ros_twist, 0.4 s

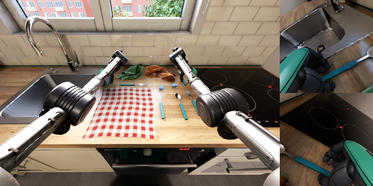R 680 -300 173, 15 -4 -99, -1 -100 4, 30, tips 15 24 124, 21 69 125, 4 69 125, -12 70 122, -28 72 109. L 676 213 166, 17 4 -98, 1 -100 -4, 30, tips 15 -24 124, 21 -70 125, 4 -69 125, -13 -70 122, -28 -72 109. Base. Head 0 39. Camera 119 0 590, 73 0 -69, 0 -100 0

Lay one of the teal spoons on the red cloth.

right_twist: {linear: {x: 0.000, y: 0.000, z: 0.001}, angular: {x: 0.00, y: 0.00, z: 0.00}}
right_gripper: {position: 0.023}
right_thumb: {thumb_x: 0.000, thumb_y: 0.009, thumb_z: 0.000}
right_index: {index_x: 0.000, index_y: -0.010, index_z: 0.000}
right_middle: {middle_x: 0.000, middle_y: -0.012, middle_z: 0.000}
right_ring: {ring_x: 0.000, ring_y: -0.012, ring_z: 0.000}
right_little: {little_x: 0.000, little_y: -0.012, little_z: 0.000}
left_twist: {linear: {x: 0.000, y: 0.000, z: 0.000}, angular: {x: 0.00, y: 0.00, z: 0.00}}
left_gripper: {position: 0.022}
left_thumb: {thumb_x: 0.001, thumb_y: -0.014, thumb_z: 0.000}
left_index: {index_x: 0.000, index_y: 0.010, index_z: -0.002}
left_middle: {middle_x: 0.000, middle_y: 0.010, middle_z: 0.000}
left_ring: {ring_x: 0.000, ring_y: 0.012, ring_z: 0.000}
left_little: {little_x: 0.000, little_y: 0.012, little_z: 0.000}
cmd_vel: {linear: {x: 0.000, y: 0.000}, angular: {z: 0.000}}
head: {pan: 0.00, tilt: 0.00}
